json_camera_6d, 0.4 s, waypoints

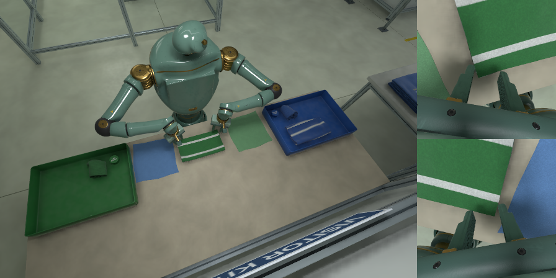R -183 7 1142, 9 38 92, -73 65 -20, 37. L 53 -60 1187, -20 46 87, -97 -20 -12, 37. Base. Camera 1094, 4 -46 -89
{"right": {"position": [-0.183, 0.007, 1.142], "rotation": [0.673, 0.657, -0.339, -0.734, 0.649, -0.201], "gripper": 0.037}, "left": {"position": [0.053, -0.060, 1.187], "rotation": [-0.116, 0.868, -0.483, -0.974, -0.195, -0.117], "gripper": 0.037}, "base": [0.000, 0.000, 0.000]}

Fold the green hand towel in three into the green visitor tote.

{"right": {"position": [-0.178, 0.022, 1.136], "rotation": [0.311, 0.855, -0.416, -0.937, 0.348, 0.014], "gripper": 0.041}, "left": {"position": [0.059, -0.046, 1.181], "rotation": [0.295, 0.856, -0.425, -0.925, 0.145, -0.351], "gripper": 0.041}, "base": [0.000, 0.000, 0.000]}
